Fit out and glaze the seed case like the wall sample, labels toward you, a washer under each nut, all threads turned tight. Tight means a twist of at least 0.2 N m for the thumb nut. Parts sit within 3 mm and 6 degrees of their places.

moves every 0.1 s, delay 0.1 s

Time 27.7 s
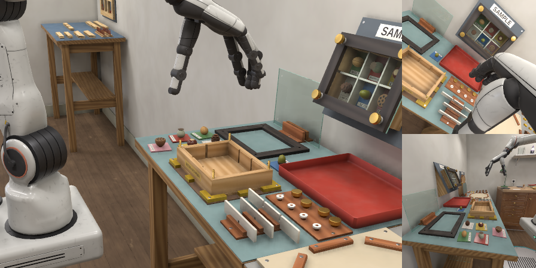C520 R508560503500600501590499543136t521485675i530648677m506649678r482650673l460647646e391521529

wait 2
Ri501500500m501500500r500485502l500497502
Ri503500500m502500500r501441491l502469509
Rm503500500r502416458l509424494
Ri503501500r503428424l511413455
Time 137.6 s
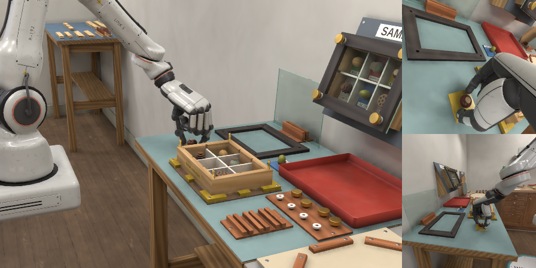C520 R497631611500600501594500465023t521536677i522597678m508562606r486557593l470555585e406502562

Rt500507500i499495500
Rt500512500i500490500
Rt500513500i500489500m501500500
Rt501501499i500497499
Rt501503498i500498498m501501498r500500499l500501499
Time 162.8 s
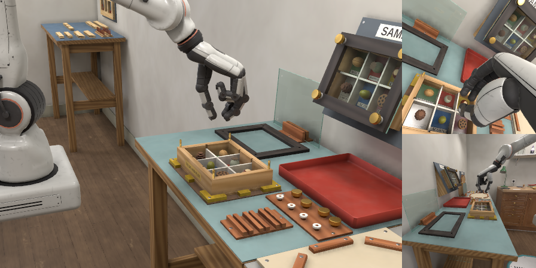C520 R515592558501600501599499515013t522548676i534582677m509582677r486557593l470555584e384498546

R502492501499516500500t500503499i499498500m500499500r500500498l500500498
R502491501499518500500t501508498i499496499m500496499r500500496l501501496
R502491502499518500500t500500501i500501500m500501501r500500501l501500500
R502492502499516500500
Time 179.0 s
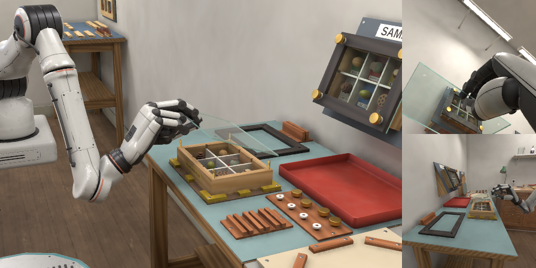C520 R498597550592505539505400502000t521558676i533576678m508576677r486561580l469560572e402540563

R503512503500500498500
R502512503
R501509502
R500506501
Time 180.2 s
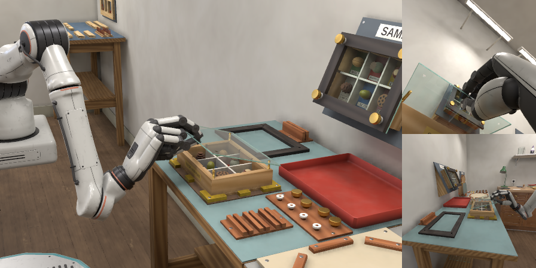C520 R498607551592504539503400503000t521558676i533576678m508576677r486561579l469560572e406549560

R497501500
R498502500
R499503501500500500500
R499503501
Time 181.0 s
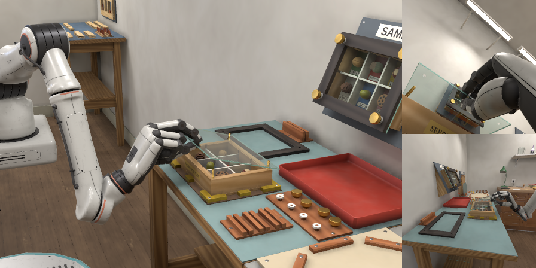C520 R498610551592504539503400503000t521558676i533576678m508576677r486561579l469560572e406551559

R499502500500500501500t505536483i496481491m500482490
R498505500499500502500
R497507500499500503500
R497507500498500504500
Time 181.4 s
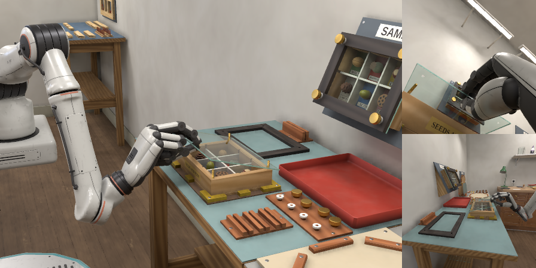C520 R498612550592507539506400503000t523557676i535575677m513575677r486561579l469560572e406551559

R497506500498500505500
R497505499498500505500
R496504500498499505500
R496503500498499504500
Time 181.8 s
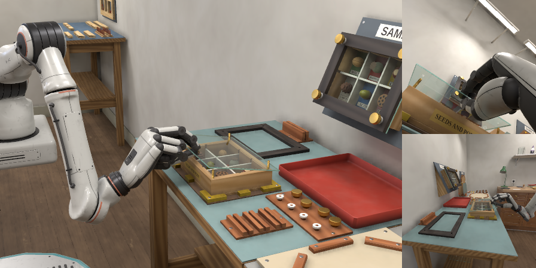C520 R497615550591514538513401506000t523557676i535575677m513575677r486561579l469560572e404550558

R497502501i495483492
R497500501499500501500
hold
hold
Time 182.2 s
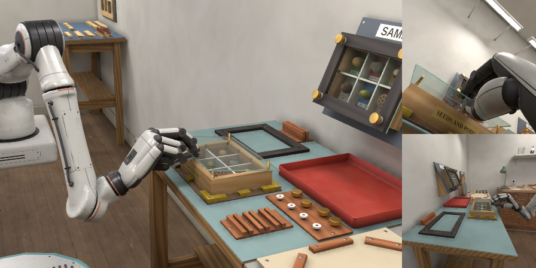C520 R497616550591517538515401508000t523557676i535575677m513575676r486561579l469560572e403549558

Rt503529488i496487495m495486492
Rt501510497i498496499m498496498
Rt500499500i500501500m501500500
Rt500499500i500501500m502501500
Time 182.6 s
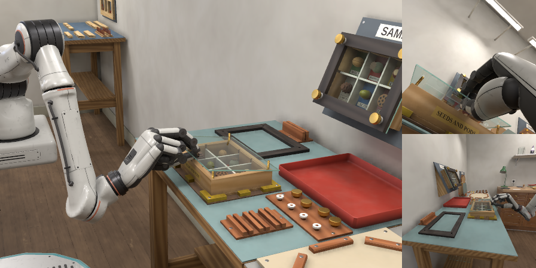C520 R497616550591517538516402508000t522556677i535575678m511575677r486561579l469560572e403549558

Rt500499500i501502500m501502500
Rt501499499i500503500m501503500
Rt500496499i500506500m500507500r500499502l500499502
Rt500496499m498506500r500500505l500500504
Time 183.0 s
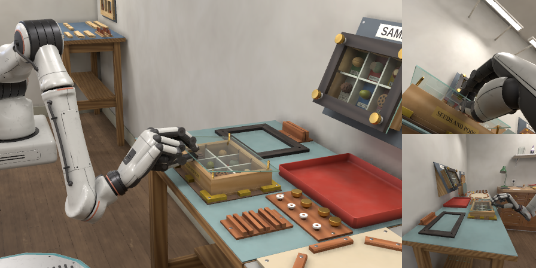C520 R496616550591517539516402508004t522552677i535578677m513578677r486561580l468560572e403549558

Rt499496500i499504501m498505501r500499506l501498505
Rm497502501r500495507l502497508
Rr500497508
Rt499499500l500500504
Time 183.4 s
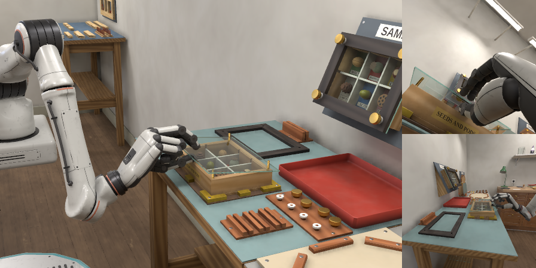C520 R496616550591517539516402508014t522548676i534583678m510584678r486558587l469556580e403549558

Rm499500500r500500503l500500503
R496499499r500500503
R493499498
R492500497t499500500l501499501
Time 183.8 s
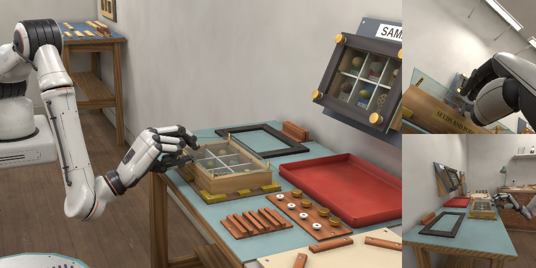C520 R495616550591518539516402508015t521547676i534583678m509584678r486557593l469556584e403549558

R492500497t499502500i500501500
R494503498
R497505500t500503500
R499507501t500503500
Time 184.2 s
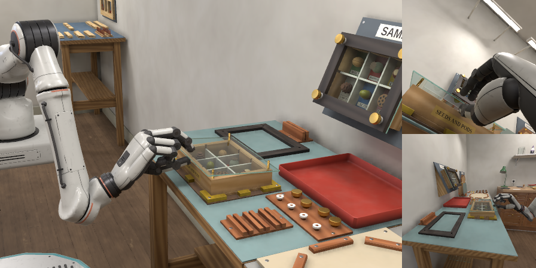C520 R493618548591517539516402508015t520547677i534584678m509584678r486557594l470555585e401549556

R499507501
R499507501
R498507500t501502499
R493505498
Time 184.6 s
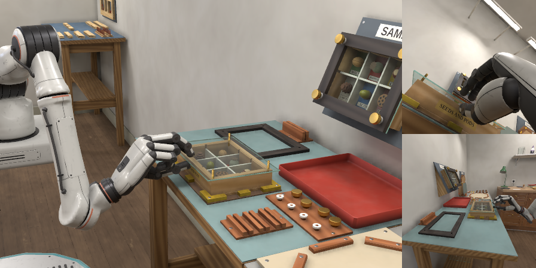C520 R493621548591517539516402508014t520549677i534584678m509584678r486557594l470555585e402552555

R488501496
R483494495500500502500
R481485495499500504500t500499500
R484472499497500507500
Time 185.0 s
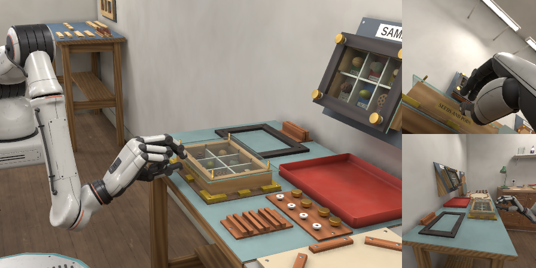C520 R487621546590519538517402508012t521551676i534584678m509584678r486557594l470555585e399551554

R488461504496500510500
R491457506495500512500
R491460505495500512500
R493469504496499509500
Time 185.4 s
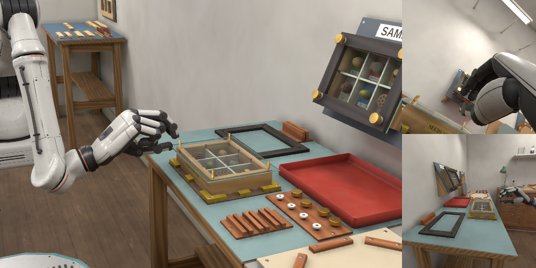C520 R482605547586535536532406513013t521550676i534584678m509584678r486557594l470555585e389531562

R495480504498499505500
R498490502499500502500
hold
R500499501500500500500
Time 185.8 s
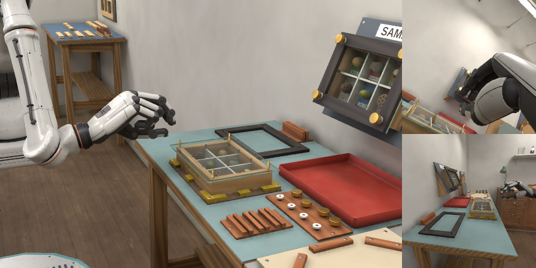C520 R480598548583542535539409516013t521550676i534584678m509584678r486557594l470555585e383521570

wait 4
Rt500498501i500503501m500499500
Rt500484504i499519504m499490491
Rt499462504i495541503m498476465
Rt500448500i491553498m499479444
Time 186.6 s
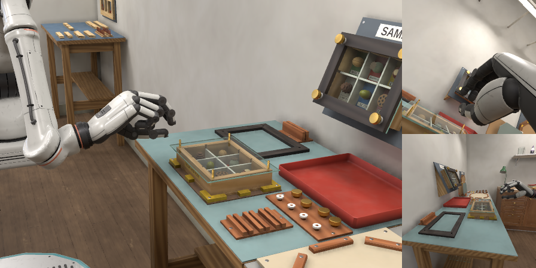C520 R480598548583542535539409516019t521546678i534589680m509581676r486557594l470555585e383521570

Rt501453496i492544494m501490443
Rt501469495i492525495m502500467
Rm501501487
Rm500501495
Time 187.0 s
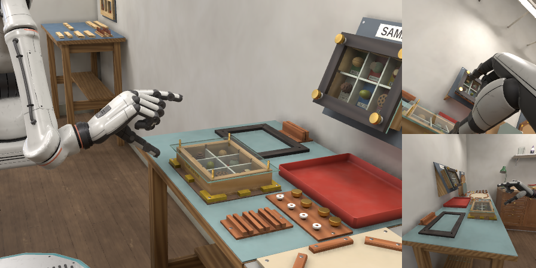C520 R480598548583542535539409516093t521489677i524646677m508561611r486557594l470555585e383521570

hold
R501499504500501501500t500508501i500496501
R504498509500503503500t500513501i500490501
R509496517499506505500t500516501i500487501
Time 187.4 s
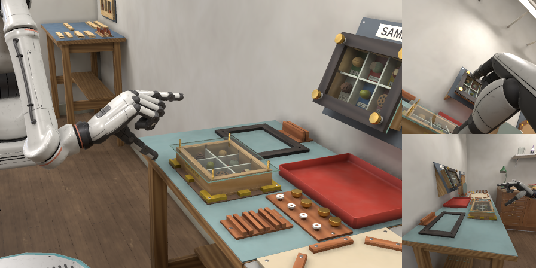C520 R480598549583543535540410515097t521486675i522646677m508562606r486557594l470555585e383520571

R514495525499508507500t500513500i500489499
R517494530499510509500t500513500i500490499
R518494533498512510500t500514500i500488500
R518493535498513511500t500515500i500486500
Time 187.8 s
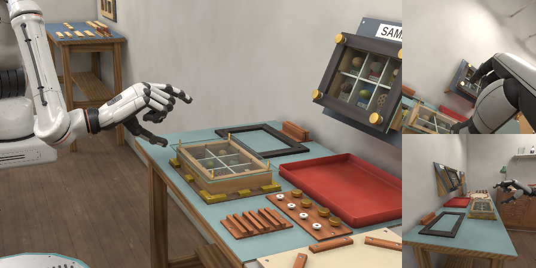C520 R486597558582551526550414511070t521505676i522630678m508562606r486557594l470555585e381512583

R518493536498513511500t500512498i499486500
R519493535498513511500t500509494i499487492
R520494535498513511500t500509488i500488485
R520493535498513511500t501508485i503489480
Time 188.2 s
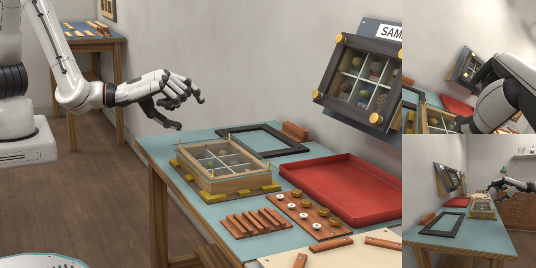C520 R495596572576565509565424501044t521521674i521612676m508562606r486557594l470555585e374502604

R520493535498513511500t500503492i502495489
R518494533498512510500t501505490i501497494
R517494530498510509500t501505495i500497498
R513495524499508507500t501504496i500498498
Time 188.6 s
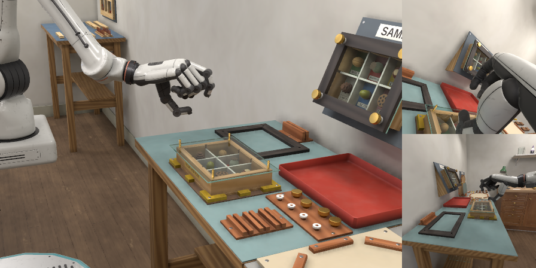C520 R503594586564576495576435489031t522529661i523601658m508562606r486557594l470555585e365499616

R509496517499506505500t501502497
R505498510499503503500t500501498
R502498505
hold
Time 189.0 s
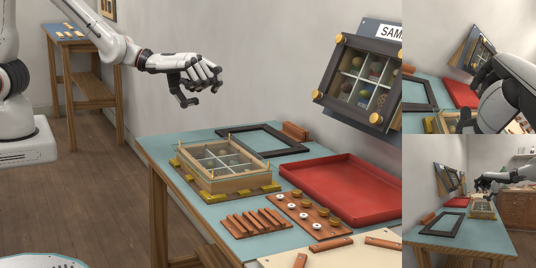C520 R507593593556582488580442482026t523534655i523599656m508561606r486557594l470555585e363499619

hold
hold
hold
hold
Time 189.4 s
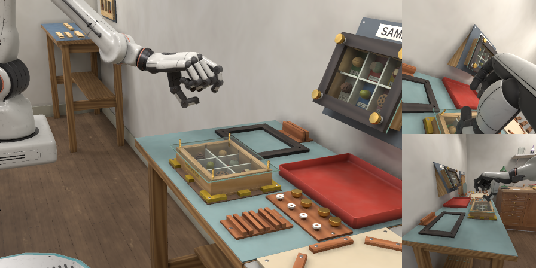C520 R508593593557582488580442482025t523534654i523599656m508561606r486557594l470555585e363499619

R500500499
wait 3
R500500500
R501501499500500501500
R504503498499500503500
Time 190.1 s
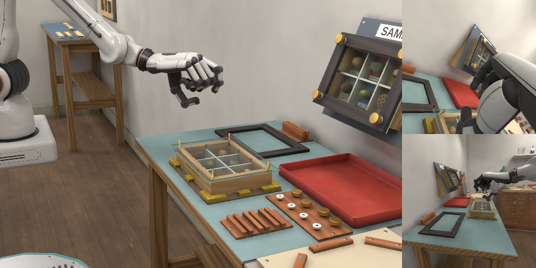C520 R508593593557582488580442482025t523534654i523599656m508561606r486557594l470555585e363499619

R508506497499500505500
R511510497498500507500
R513512497497499509500
R515513498497498510500
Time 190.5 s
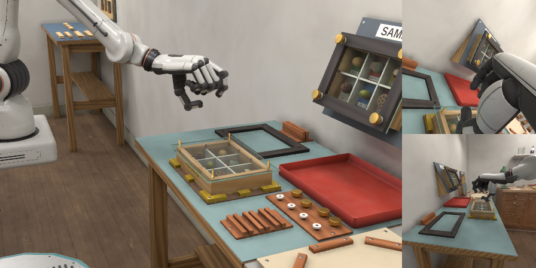C520 R511597592550585487584448483025t523534654i523599656m508561606r486557594l470555585e368499618

R516515500497497511500
R517517504498496513500
R517517508499494513500
R517516511499492513500
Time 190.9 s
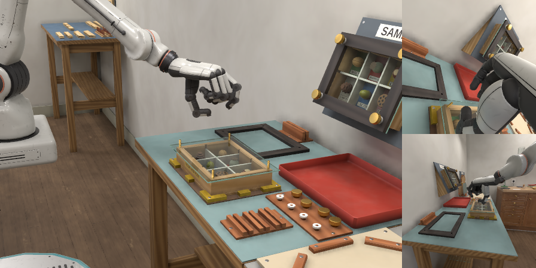C520 R518604592534593485593464489025t523534654i523599656m508561606r486557594l470555585e378502616

R516516515499490512500
R516515520501489511500
R515513524502487510500
R513510525503487509500
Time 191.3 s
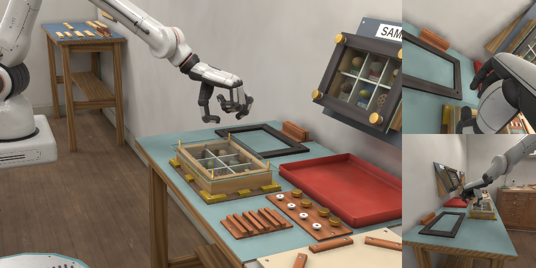C520 R524613598517598489599483503025t523534654i523599656m508562606r486557594l470555585e391507614

R512508525504487508500
R510506524504487506500
R509505523504488504500
R506503520504489503500
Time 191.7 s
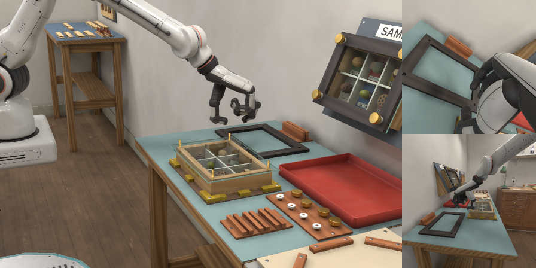C520 R530617609505600495597496523025t523534654i523599656m508561606r486557594l470555585e402513614

R505501516504491502500
R503500512503494501500
R502500508502496500500
R500499504501498500500
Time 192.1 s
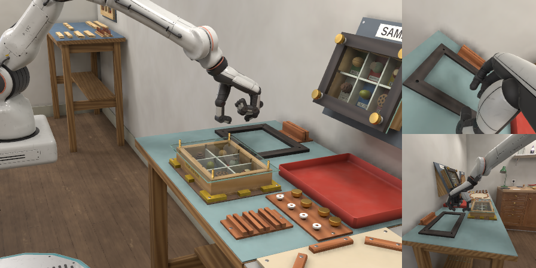C520 R532619617502600500593499536025t523534654i523599656m508561606r486557594l470555585e407517613

hold
hold
hold
hold
hold
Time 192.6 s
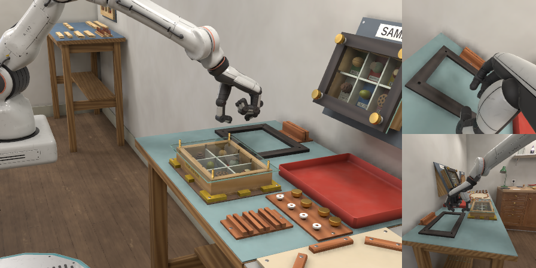C520 R532619618501600500592499538025t523534654i523599656m508561606r486557594l470555585e408517613

hold
R498499500
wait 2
R499500500
R499506500
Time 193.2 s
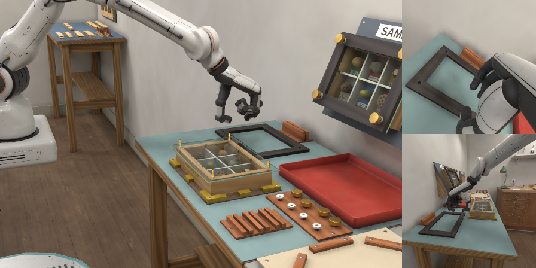C520 R532619618501600500592498538025t523534654i523599656m508561606r486557594l470555585e407517613

R499514500
R499520500
R499521500
R499520500
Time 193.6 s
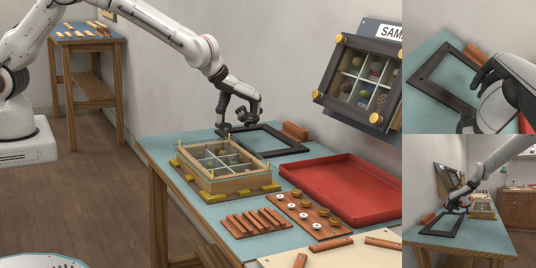C520 R532626618501600500592499538025t523534654i523599656m508561606r486557594l470555585e409519613

R499519500
R499517500
R498516500
R499514500
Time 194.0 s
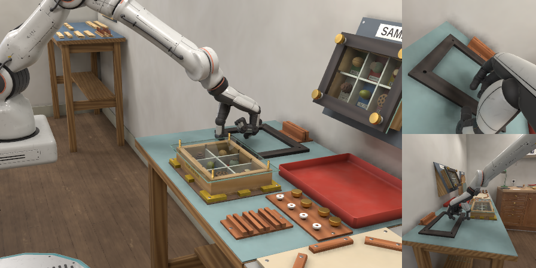C520 R532634618501600500592499538025t523534654i523599656m508562606r486557594l470555585e413521612

R499512500
R499507500
R498502500
R498502500500500500500
